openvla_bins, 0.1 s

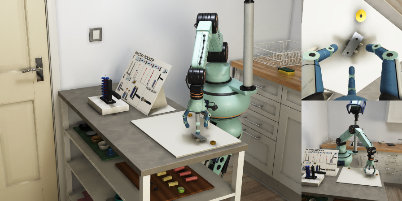R 217 125 2025, 5 93 37, -88 21 -43, 79, tips 0 -48 147, 41 24 147, -41 24 146. Base. Camera 1717, 1 -94 -33

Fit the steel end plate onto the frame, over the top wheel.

130 131 129 128 128 128 142 128 128 128 128 128 128 128 128 128 128 128 128
